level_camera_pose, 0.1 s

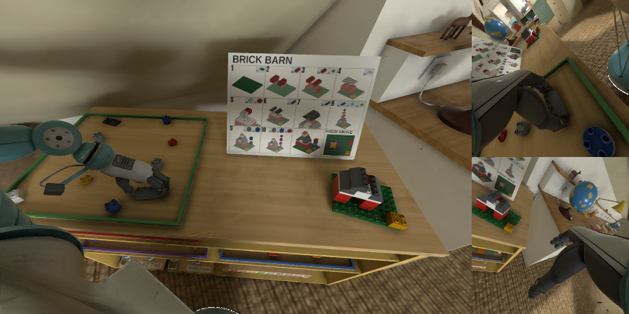R 455 257 -19, 0 100 0, 53 0 85, 96, tips 15 -12 123, 21 106 124, 4 106 125. L -239 436 252, 1 100 0, -100 1 -9, 62, tips 15 -7 124, 24 -84 126, 7 -84 125. Base. Head 32 49. Camera 456, 0 76 66, 100 0 0
R614564245500600500553500585096t500500500i500500500m500500500 L440609313501600500400501491062t500500500i500500500m500500500 B500500500 E500500

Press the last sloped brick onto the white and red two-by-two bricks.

L440609313500600500400500491045t501484499i499505499m499507499
